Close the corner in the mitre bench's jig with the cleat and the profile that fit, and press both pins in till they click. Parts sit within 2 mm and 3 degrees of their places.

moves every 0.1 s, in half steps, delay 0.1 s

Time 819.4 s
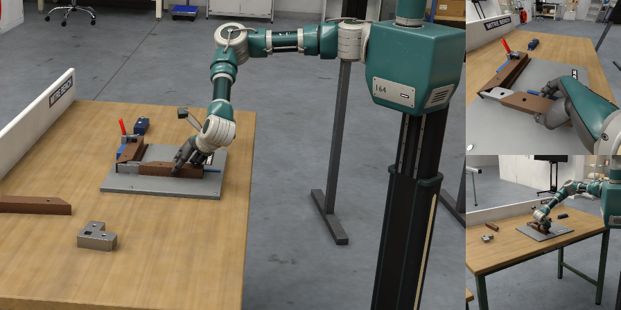C521 R467680702444583505507498600032t515522624i524569625m507570625r490543556l478542551e504599740

R466496503
R464496502
R464498502
R467496502
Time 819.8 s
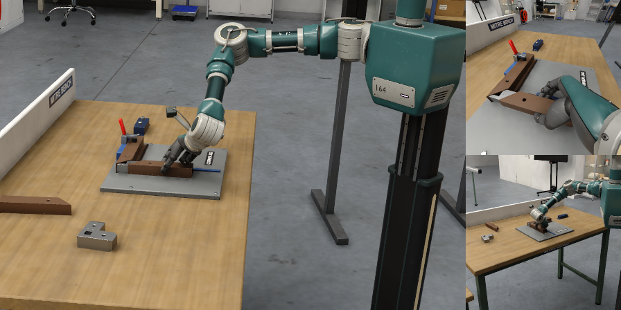C521 R460680703444583505507498600032t515522624i524569625m507570625r490543556l478542551e504599740

R473496501
R480496501
R489498502
R494496501
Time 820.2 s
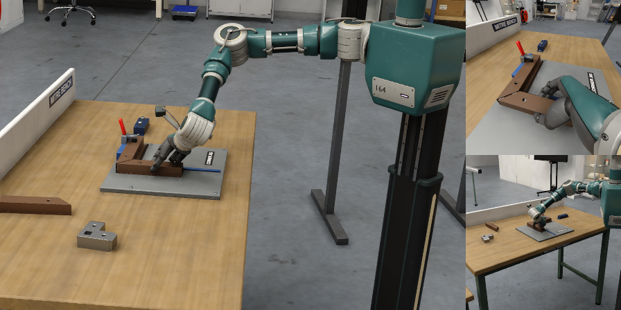C521 R453680703444583505507498600032t515522624i524569625m507570625r490543556l478542551e504599738

R499496502
Rt505530490i498484495m498485494
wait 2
R502498501t503516496i499492498m500492497
R502498501t500501500i501500500m501500500
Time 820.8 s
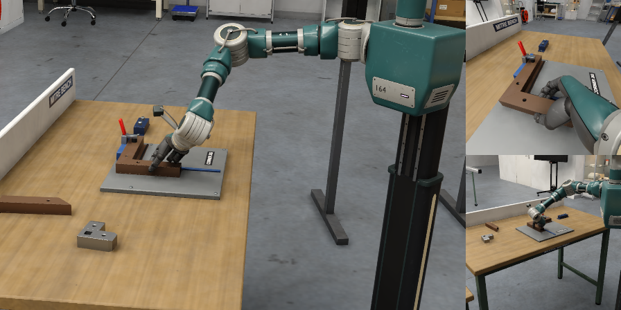C521 R453680703444583505506498600034t514521624i523569625m505570625r490543556l478542551e504599738

Rt500499500i500501500m501501500
Rt501499500i500502500m501502500
Rt501499500i500503500m500503500
Rt501499500i500503500m500503500
Rt501495500i500507500m500506500r500499504l500498502
Rl500499503
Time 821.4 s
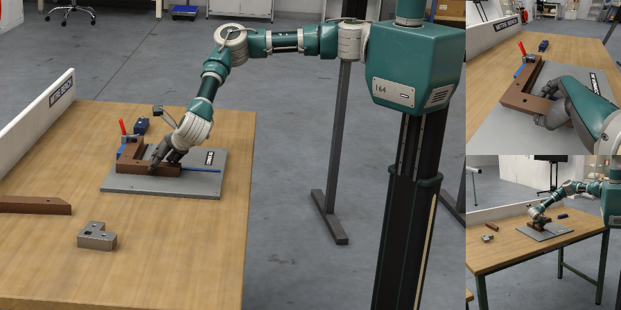C521 R452680703444583505507498600039t515518624i524572625m506573625r490543556l478542551e504599738

Rt500497500i500504500r500498507l501498506
Rt499500500l500500504
R503486499t500501500r500501503l500499502
R503462499r500500502l500500502
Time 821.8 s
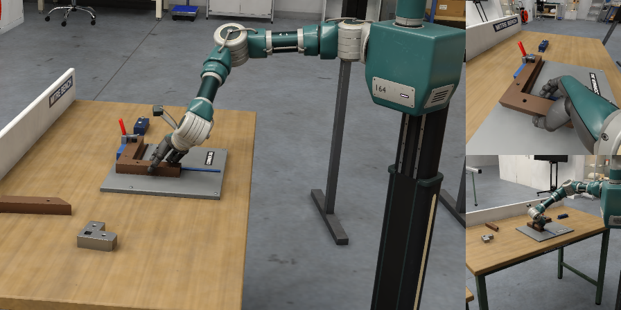C521 R453680703444583505507498600048t515515624i523578625m506577625r490541563l479540556e504599739

R503444502r500500502l500500502
R504444501r500499503
R504460501r500499501l500500501
R503480499r500499501
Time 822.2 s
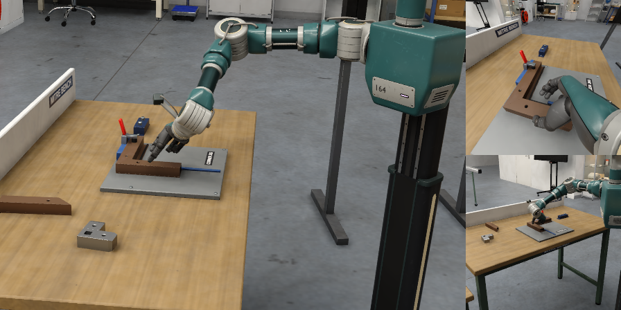C521 R453671703444583505507498600047t515515624i523578625m506577625r490541565l478540558e504595742

hold
Rl501499501
hold
Ri500501500
Rt500494501i499508501m499491497
Rt500484501i496516501m499474480
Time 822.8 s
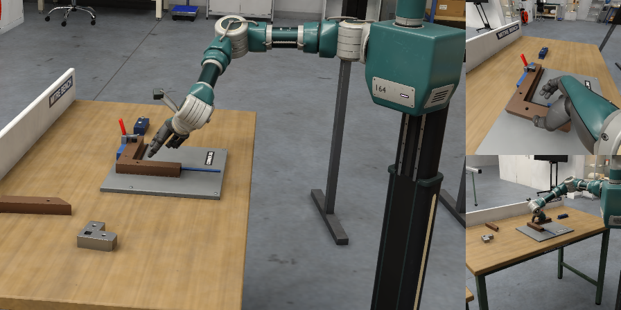C521 R453669703444583505507498600047t515515624i523578625m506577625r490540566l479539560e504594742

Rt500477499i495523499m500468460
Rt500479498i494520498m500478460
Ri495512497m501492471
Rt500494499
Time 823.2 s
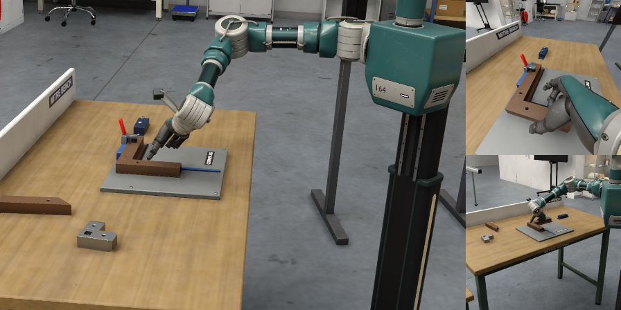C521 R453669703444583505507498600068t515491624i518604625m506545584r490540566l479539560e504594742

Rm501499494
Rm500499497
R502486501i500503499
R502462504500498500500m500500499
